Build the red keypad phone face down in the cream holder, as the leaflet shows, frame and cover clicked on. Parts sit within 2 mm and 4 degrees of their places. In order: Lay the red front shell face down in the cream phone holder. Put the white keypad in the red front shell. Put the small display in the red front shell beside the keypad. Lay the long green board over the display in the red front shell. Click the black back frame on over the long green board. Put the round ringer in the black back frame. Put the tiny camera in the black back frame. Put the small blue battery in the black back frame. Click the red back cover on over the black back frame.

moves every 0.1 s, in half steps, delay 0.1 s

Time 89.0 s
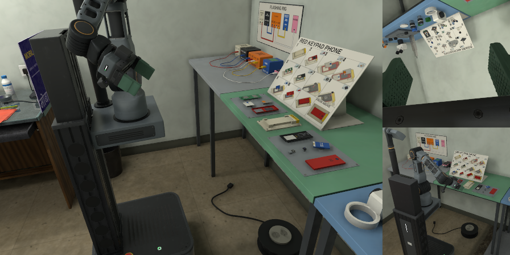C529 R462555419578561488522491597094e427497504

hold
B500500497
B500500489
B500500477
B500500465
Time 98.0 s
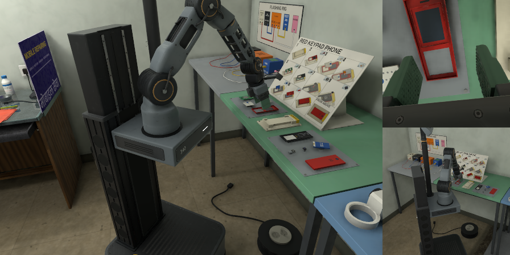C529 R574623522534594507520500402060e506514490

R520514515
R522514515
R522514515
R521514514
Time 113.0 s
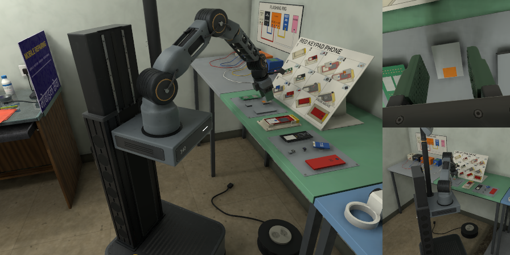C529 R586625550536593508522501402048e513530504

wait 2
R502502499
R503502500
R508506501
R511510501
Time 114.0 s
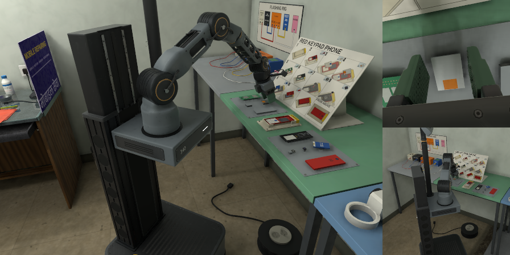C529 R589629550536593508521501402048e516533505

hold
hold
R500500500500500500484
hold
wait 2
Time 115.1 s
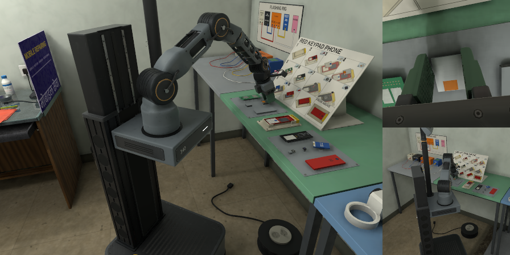C529 R588629550536593508522501402035e516533505

R500476500
R500474497
R501480492
R503486475
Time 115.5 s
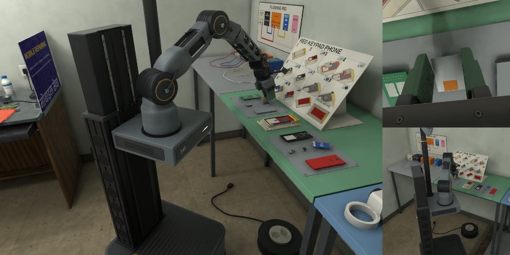C529 R589624550536593509522501402035e514531504

R504488456
R506486437
R506486421
R507490410
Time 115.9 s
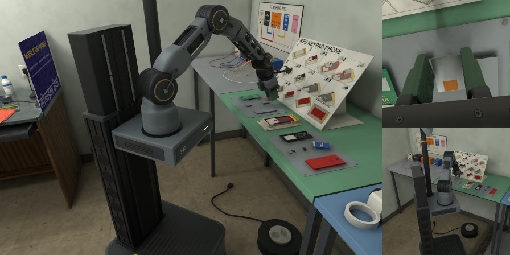C529 R590621536536593509522501402035e514525496

R508496407
R508498407
R508500407
R508504407
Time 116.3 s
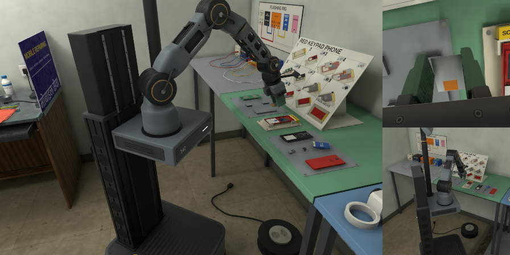C529 R591621515536593509522501402035e514520486

R507510410
R506514421
R504516438
R501514463
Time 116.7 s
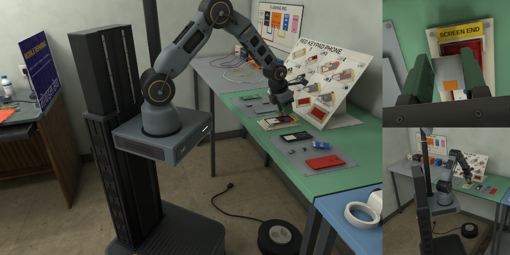C529 R593624498536593509522501402035e516519479

R502508486
R502504496
hold
hold
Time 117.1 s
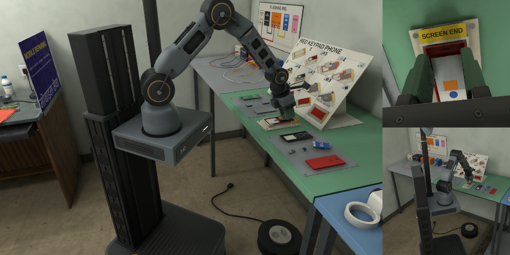C529 R593625496536593508522500402035e517520478

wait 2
R497502500
R497504500
R500504500
R500504500
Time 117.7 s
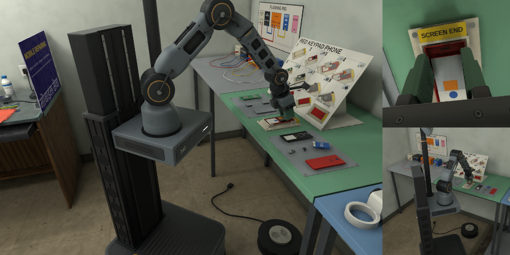C529 R593626496536593508522500402035e517520478

R500504500500500500510
R500502500502500499507
hold
R499498498500500500500
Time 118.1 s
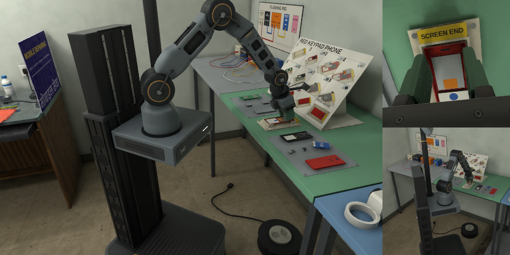C529 R593626496537593509522501402045e517520478

R500500500
R500500500
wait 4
R500494500
R500488500
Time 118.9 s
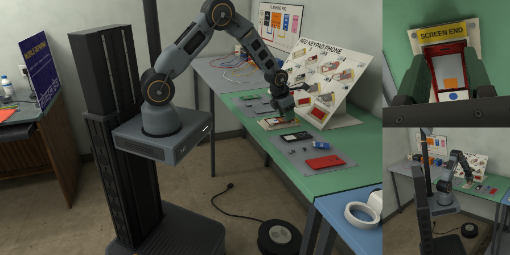C529 R593626496536593509522501402042e517520478

R498486504498496501500
R496486511500488503494
R490486526498468507500
R482486542494448512500
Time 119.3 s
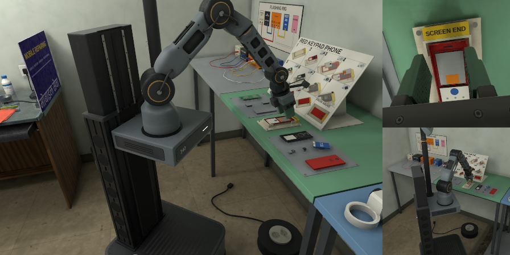C529 R592622499532594512534500406042e515518478

R477488554491434515500
R473490562490422516500
R471492566488416514500
R471496566484416512500
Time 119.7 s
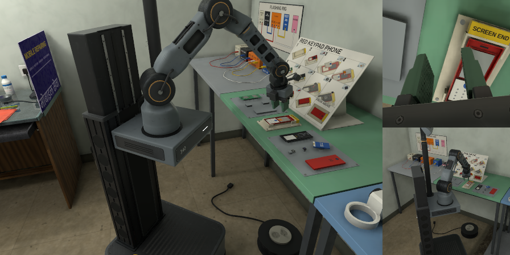C529 R587620511516597517574500433036e516520483

R471498564482416509500
R473498562482416507500
R475500561481416502500
R475502561480416501500
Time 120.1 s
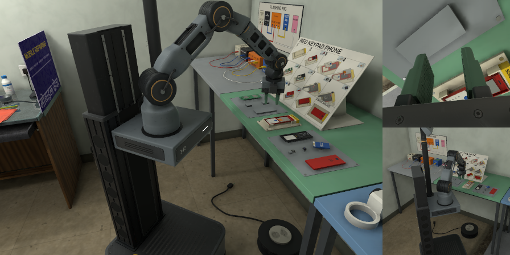C529 R580620525501600508600500492036e516524492

R476500563479416496500
R479500563481416492500
R479500563484416490500
R480500565486416488500
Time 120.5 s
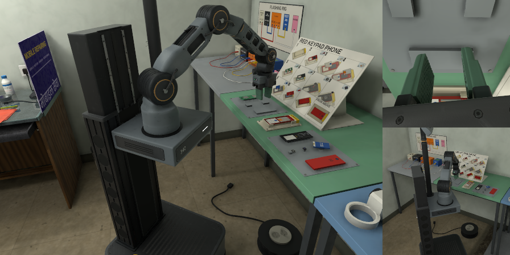C529 R575620539505600493584500555036e513527502

R481504566488416484500
R481508566491416482500
R480512567493416482500
R480514567496418482500
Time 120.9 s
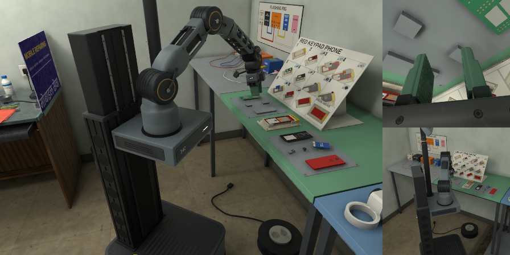C529 R571621554522597493533500595036e507528509

R482516561499428483500
R484516551502442486500
R491512530504464492500
R497510512502484496500
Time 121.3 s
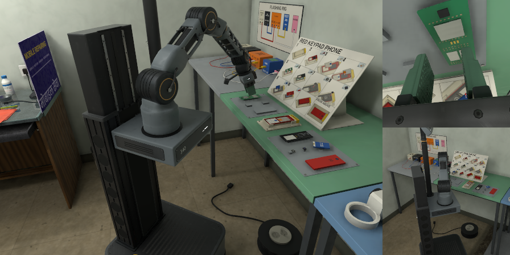C529 R567625567534594506483500598036e505528512

R500504503502494499500
hold
hold
hold
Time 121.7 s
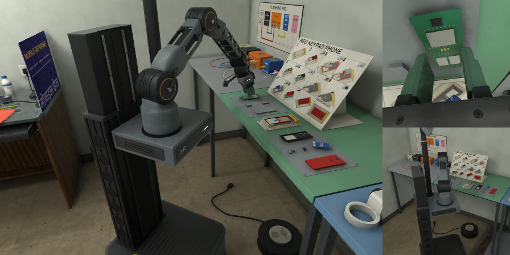C529 R567625567535593508478499598036e505529512

R500502500
R500506500
R500512500
R500516500
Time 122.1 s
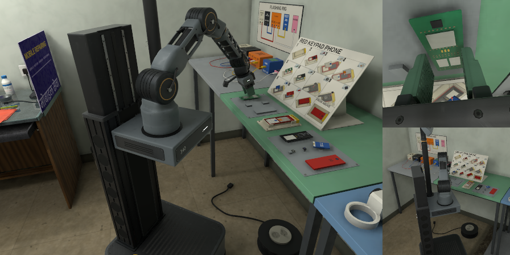C529 R567627567535593508478499598036e505529513

R500514500502502499500
R502508499
hold
R500502500
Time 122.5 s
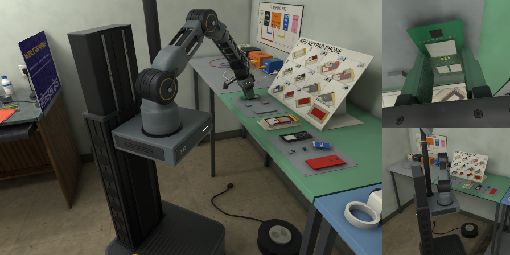C529 R567629567535593509479499598037e505530513

R500502500500500500488
hold
hold
hold
hold
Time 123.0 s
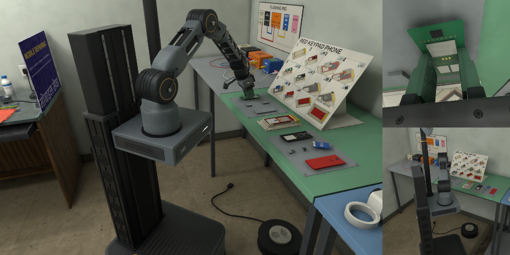C529 R567629567535593509479499598028e505530513

hold
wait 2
R500488500
R500478500
R502476496500504500500
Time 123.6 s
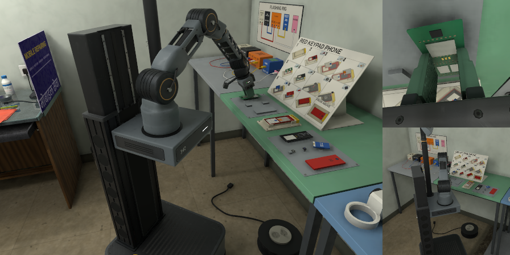C529 R567626567535593509479499598027e505529513

R503482490498512501500
R507484474498532501500
R512484457499552498500
R516486444499568498500
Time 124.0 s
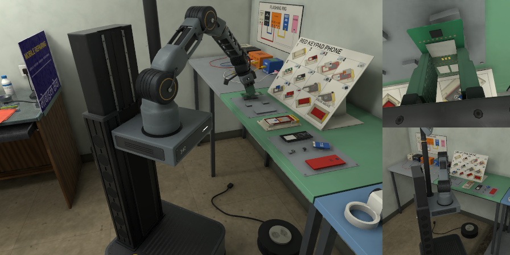C529 R569623562536593500503499600027e504527511

R517488435498578501500
R518492432498582501500
R516494431499584498500
R515498432499586498500
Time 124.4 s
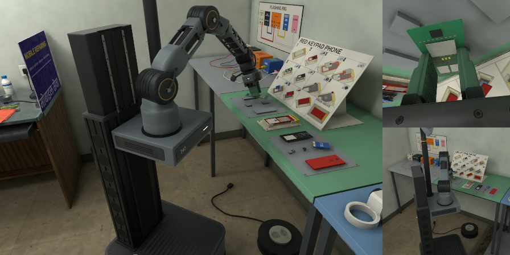C529 R572621547529593479561499579027e507528508

R513498433500586500500
R513498433498584501500
R513498436498584501500
R513500436500584500500
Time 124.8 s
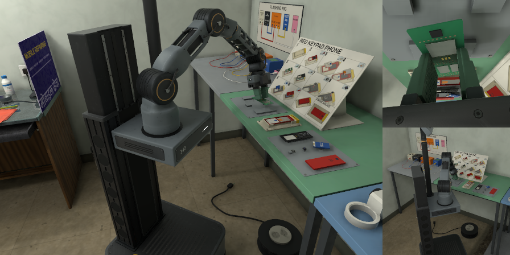C529 R575620532509593465597500525027e514531505

R513500436500584500500
R511502437500584500500
R513502439500584500500
R514502440500584500500
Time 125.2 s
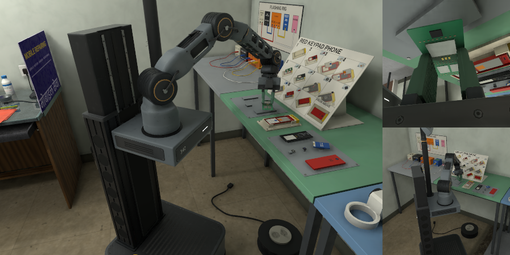C529 R578620518486594467592500461027e521534498

R514506440500584500500
R515508442500582500500
R514510443500580500500
R513512449500572500500
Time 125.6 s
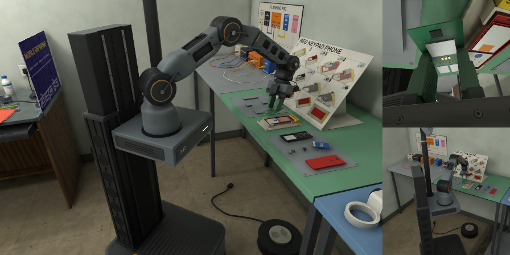C529 R581622505469593482550500414027e527536488

R512514460500558500500
R507512477500536500500
R503508490502516499500
hold
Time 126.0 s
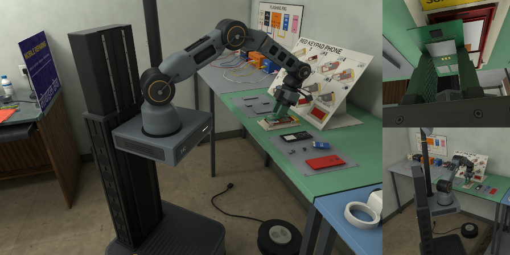C529 R583625499466594493522501402027e529538483

R500500497499500498500
R500500500
R500500500500500500500
R500500500
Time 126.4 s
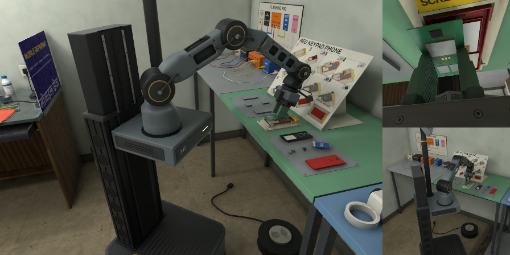C529 R583625499466594493522500402027e529537483

R500500497
R499500496
R501500489
R505500481498502501500
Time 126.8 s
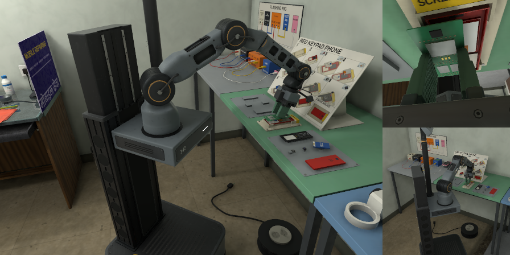C529 R583625498466594493522500402027e529537482

R505502481
R503506485
R503504490
R502504496500502500510
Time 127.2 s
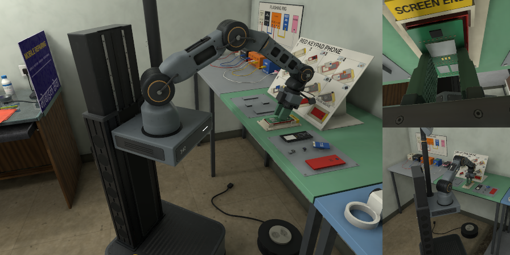C529 R584626494465593493521500402027e530538481

R500502500500502500507
R500500500500500500500
hold
hold
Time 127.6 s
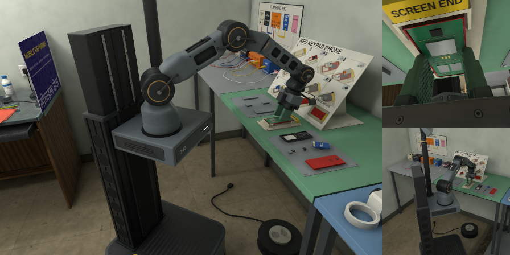C529 R584626494465593493520500402034e530539481

hold
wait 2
R500494500
R500486500
R500484497500500497500
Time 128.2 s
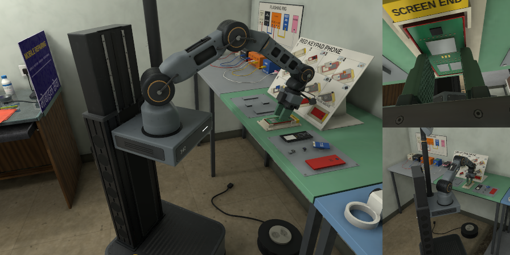C529 R584625494465593493520500402034e530538481

R501486492501500494519
R506488475503500485500
R511488456506500472500
R515490435509498460500
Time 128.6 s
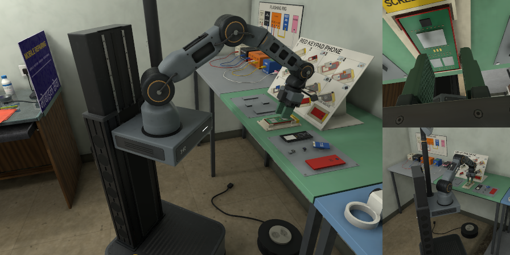C529 R586622489477597495520500402034e526531477

R520492423511498450500
R521498417512500447500
R519506418512500447500
R518514429509498454500
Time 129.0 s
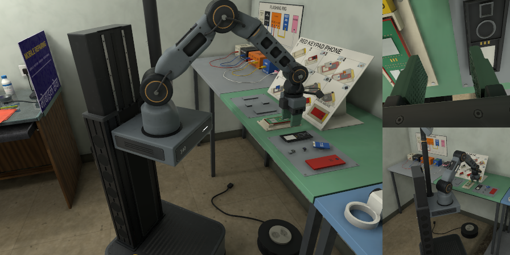C529 R590622471516599504521501402053e517519467

R515518445507498464500
R508514465505500478500
R503510485
R502504496500500497500
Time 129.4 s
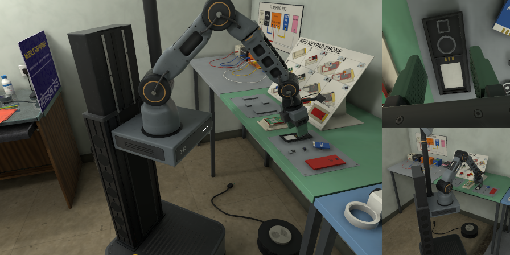C529 R592625463533594508522501402053e517518462

R500502500499500498500
hold
hold
R501500502
